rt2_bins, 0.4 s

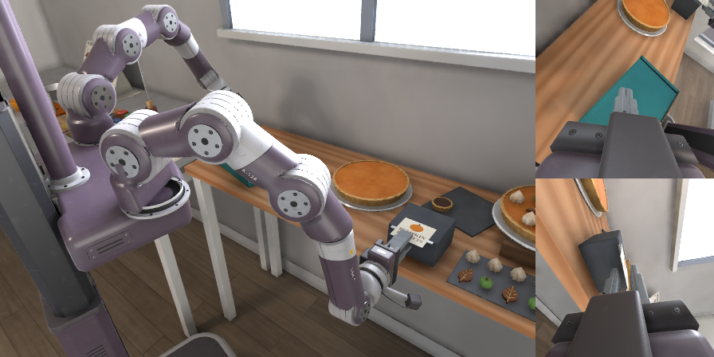R 506 -434 75, 98 19 0, 0 0 100, 21. L 541 233 136, 27 -67 -69, -85 -51 15, 0. Base. Camera -82 -809 675, 46 71 -53, 81 -58 -9

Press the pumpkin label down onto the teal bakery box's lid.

0 128 128 128 128 128 128 255 128 128 128 128 128 128 242 128 128 128
